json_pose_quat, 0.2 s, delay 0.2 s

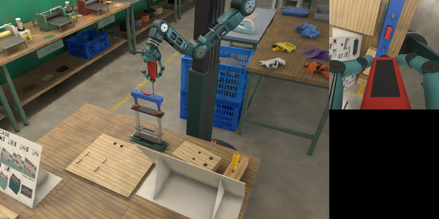R -154 -498 492, 0 0 -100, 8 100 0, 41, tips 0 -29 152, 26 15 152, -24 14 151. Base. Camera 648 -1447 1166, -49 64 -59, 80 60 -2
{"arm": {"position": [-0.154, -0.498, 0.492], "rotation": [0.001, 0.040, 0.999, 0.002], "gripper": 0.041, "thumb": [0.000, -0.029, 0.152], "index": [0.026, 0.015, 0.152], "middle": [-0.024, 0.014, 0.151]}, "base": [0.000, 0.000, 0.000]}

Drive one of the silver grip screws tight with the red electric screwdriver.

{"arm": {"position": [-0.153, -0.497, 0.485], "rotation": [0.003, 0.041, 0.999, 0.006], "gripper": 0.026, "thumb": [0.001, 0.009, 0.130], "index": [-0.017, -0.015, 0.117], "middle": [0.015, -0.008, 0.121]}}
